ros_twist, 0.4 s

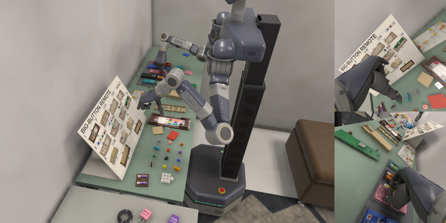R 460 -325 38, 0 1 -100, 0 100 1, 0, tips 17 35 106, 19 56 108, 7 45 64, -10 42 58, -22 41 52. L 389 328 204, 1 0 -100, -99 10 -1, 72, tips 15 12 123, 15 -106 124, 6 -44 74, -10 -40 66, -22 -39 60. Base. Camera 164 1177 915, 13 -76 -63, -98 -19 3

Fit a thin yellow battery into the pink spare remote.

right_twist: {linear: {x: -0.002, y: -0.009, z: -0.018}, angular: {x: 0.00, y: 0.00, z: 0.01}}
right_gripper: {position: 0.000}
right_thumb: {thumb_x: 0.000, thumb_y: 0.000, thumb_z: 0.000}
right_index: {index_x: 0.000, index_y: 0.000, index_z: 0.000}
right_middle: {middle_x: 0.000, middle_y: 0.000, middle_z: 0.000}
right_ring: {ring_x: 0.000, ring_y: 0.000, ring_z: 0.000}
right_little: {little_x: 0.000, little_y: 0.000, little_z: 0.000}
left_twist: {linear: {x: 0.000, y: 0.000, z: 0.000}, angular: {x: 0.00, y: 0.00, z: 0.00}}
left_gripper: {position: 0.072}
left_thumb: {thumb_x: 0.000, thumb_y: 0.000, thumb_z: 0.000}
left_index: {index_x: 0.000, index_y: 0.000, index_z: 0.000}
left_middle: {middle_x: 0.000, middle_y: 0.000, middle_z: 0.000}
left_ring: {ring_x: 0.000, ring_y: 0.000, ring_z: 0.000}
left_little: {little_x: 0.000, little_y: 0.000, little_z: 0.000}
cmd_vel: {linear: {x: 0.000, y: 0.000}, angular: {z: 0.000}}
